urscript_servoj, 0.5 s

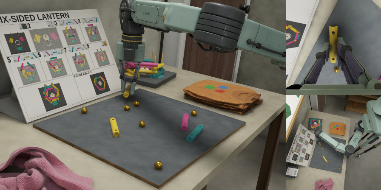R joints -60 104 90 102 76 86 32, 724 67 49, 1 0 -100, -96 -28 0, 16. Torso joints 601. Base. Camera 312 1091 415, 31 -89 -33, -93 -36 8
servoj([-1.0396, 1.8184, 1.5773, 1.7834, 1.3333, 1.5089, 0.5533])
rq_move(221)
set_torso([0.601])
set_base([0.000, 0.000, 0.0000])

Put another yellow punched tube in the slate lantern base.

servoj([-0.8927, 1.9425, 1.4927, 1.7107, 1.1920, 1.5933, 0.3092])
rq_move(230)
